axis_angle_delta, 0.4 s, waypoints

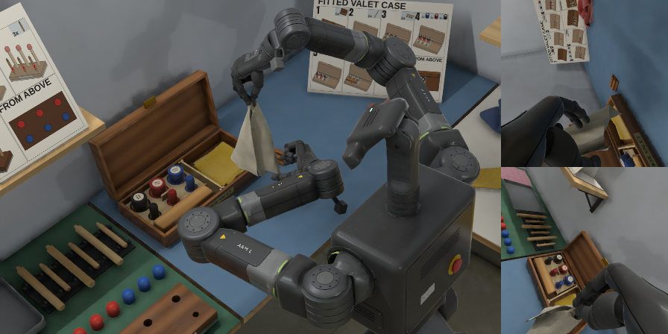R 520 -75 368, 0 0 -100, 84 55 0, 0, tips 15 40 124, 24 47 125, 6 48 126, -10 43 56, -22 42 51. L 422 -76 195, 81 26 -53, -31 95 0, 50, tips 15 -14 125, 24 -79 125, 6 -79 125, -10 -40 66, -22 -39 60. Base. Camera -484 926 1496, 51 -51 -69, -73 -68 -5

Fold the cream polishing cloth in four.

right position: 0.0 0.1 0.0; rotation: -0.25 0.81 0.53 0.1; thumb: 0.3 2.9 -1.4; index: -0.6 -1.3 -0.7; middle: -0.2 -1.5 -1.0; ring: 0.0 0.0 0.0; little: 0.0 0.0 0.0
left position: 0.0 0.1 -0.1; gripper: 5.1; thumb: 0.0 0.0 0.0; index: 0.0 0.0 0.0; middle: 0.0 0.0 0.0; ring: 0.0 0.0 0.0; little: 0.0 0.0 0.0
base: 0.0 0.0 0.0
